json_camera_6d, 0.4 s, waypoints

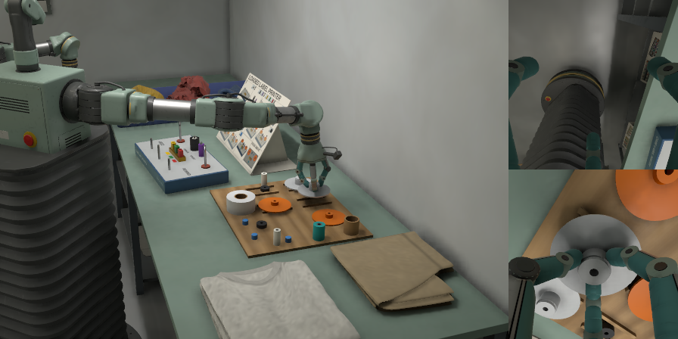R 191 48 1903, 12 90 41, -89 28 -37, 29, tips 0 -21 146, 20 12 146, -20 11 146. L -717 -262 2382, 0 92 40, 63 -31 71, 120, tips 0 68 147, 59 -34 146, -59 -34 147. Base. Camera 866, 0 -92 -40
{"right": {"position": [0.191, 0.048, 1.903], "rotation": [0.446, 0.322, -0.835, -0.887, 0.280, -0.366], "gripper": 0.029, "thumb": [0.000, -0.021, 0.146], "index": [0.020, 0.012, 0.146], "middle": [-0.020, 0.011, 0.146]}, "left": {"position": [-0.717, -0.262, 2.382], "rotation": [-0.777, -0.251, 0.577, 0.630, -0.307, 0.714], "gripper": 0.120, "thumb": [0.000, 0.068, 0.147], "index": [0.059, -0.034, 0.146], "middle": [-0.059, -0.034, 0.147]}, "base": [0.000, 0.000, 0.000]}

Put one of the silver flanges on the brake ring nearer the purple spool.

{"right": {"position": [0.100, -0.023, 1.924], "rotation": [0.446, 0.322, -0.835, -0.888, 0.279, -0.366], "gripper": 0.014, "thumb": [0.000, -0.008, 0.140], "index": [0.003, 0.002, 0.138], "middle": [-0.003, 0.002, 0.138]}, "left": {"position": [-0.718, -0.262, 2.383], "rotation": [-0.779, -0.246, 0.576, 0.627, -0.300, 0.719], "gripper": 0.120, "thumb": [0.000, 0.068, 0.147], "index": [0.059, -0.034, 0.146], "middle": [-0.059, -0.034, 0.146]}, "base": [0.000, 0.000, 0.001]}
